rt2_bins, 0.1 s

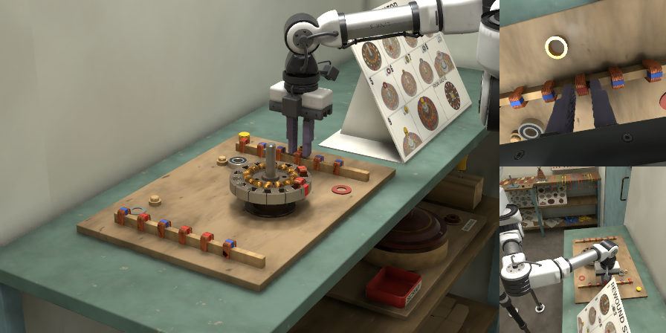R 684 -181 52, 0 0 -100, -100 0 0, 20. Base. Camera -21 1125 656, 49 -78 -40, -85 -53 0

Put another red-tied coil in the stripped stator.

0 128 128 128 128 128 128 255 128 128 128
